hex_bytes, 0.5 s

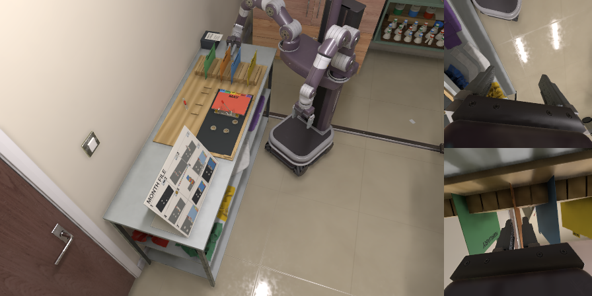R -35 1393 1771, -31 34 -89, 95 4 -32, 20. L 350 1368 1144, 0 100 0, 65 0 -76, 94. Base. Camera 1482, -5 81 58, 100 6 0

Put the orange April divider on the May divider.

8047FF7F9800800800FEE800800800800800800000800800800
